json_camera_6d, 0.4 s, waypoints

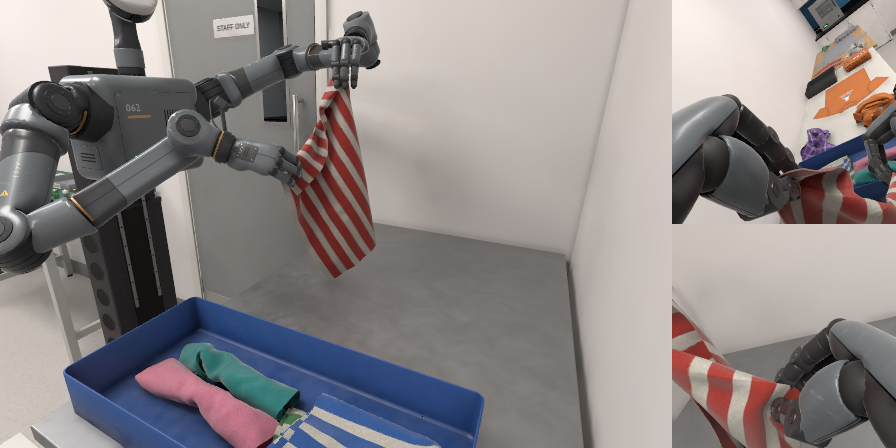R -98 -120 812, 51 27 81, 80 18 -57, 0, tips 18 45 120, 24 58 124, 6 58 123, -13 54 121. L 11 -314 825, -8 99 -8, 17 9 98, 0, tips 17 -40 123, 24 -54 125, 6 -52 124, -13 -48 121. Base. Camera 1260, 0 -95 -32
{"right": {"position": [-0.098, -0.120, 0.812], "rotation": [0.304, -0.944, 0.125, 0.804, 0.184, -0.566], "gripper": 0.000, "thumb": [0.018, 0.045, 0.120], "index": [0.024, 0.058, 0.124], "middle": [0.006, 0.058, 0.123], "ring": [-0.013, 0.054, 0.121]}, "left": {"position": [0.011, -0.314, 0.825], "rotation": [-0.982, -0.062, 0.177, 0.171, 0.094, 0.981], "gripper": 0.000, "thumb": [0.017, -0.040, 0.123], "index": [0.024, -0.054, 0.125], "middle": [0.006, -0.052, 0.124], "ring": [-0.013, -0.048, 0.121]}, "base": [0.000, 0.000, 0.000]}

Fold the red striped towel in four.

{"right": {"position": [-0.092, -0.112, 0.817], "rotation": [0.304, -0.944, 0.125, 0.804, 0.184, -0.566], "gripper": 0.000, "thumb": [0.020, 0.058, 0.114], "index": [0.023, 0.045, 0.119], "middle": [0.006, 0.052, 0.121], "ring": [-0.013, 0.055, 0.121]}, "left": {"position": [0.012, -0.315, 0.825], "rotation": [-0.982, -0.062, 0.177, 0.171, 0.094, 0.981], "gripper": 0.000, "thumb": [0.020, -0.063, 0.113], "index": [0.023, -0.041, 0.120], "middle": [0.006, -0.047, 0.122], "ring": [-0.013, -0.048, 0.121]}, "base": [0.000, 0.000, 0.000]}
